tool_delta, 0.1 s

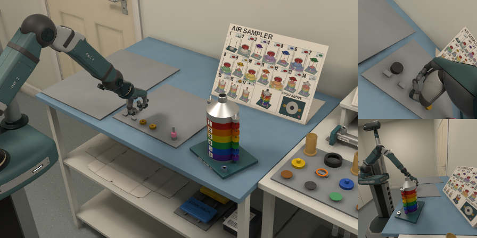R -211 1041 1591, 1 100 0, 67 -1 74, 4, tips 18 33 106, 18 59 108, 6 44 65. Base. Camera 1085, -3 56 83, 100 6 0

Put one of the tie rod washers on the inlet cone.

R496500449500500500497t499501499i501497498m500500502 B500500500
